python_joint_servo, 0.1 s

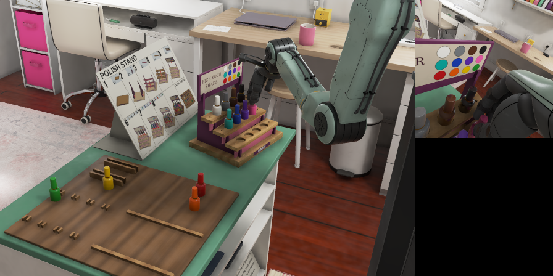R joints 76 8 99 -7 -65 31, 225 -563 145, 22 -10 -97, -21 -98 5, 5, tips 20 44 148, 31 68 150, 8 70 150, -13 51 68. Torso joints 706. Base. Camera 480 900 803, -6 -87 -48, -100 6 2
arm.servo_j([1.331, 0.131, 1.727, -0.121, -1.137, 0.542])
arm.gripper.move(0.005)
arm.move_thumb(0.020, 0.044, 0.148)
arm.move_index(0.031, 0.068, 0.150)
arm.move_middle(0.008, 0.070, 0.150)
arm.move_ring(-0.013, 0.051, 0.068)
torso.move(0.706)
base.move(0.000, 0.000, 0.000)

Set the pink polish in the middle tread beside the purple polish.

arm.servo_j([1.331, 0.131, 1.718, -0.122, -1.128, 0.544])
arm.gripper.move(0.000)
arm.move_thumb(0.021, 0.056, 0.145)
arm.move_index(0.029, 0.061, 0.148)
arm.move_middle(0.007, 0.062, 0.146)
arm.move_ring(-0.013, 0.051, 0.067)
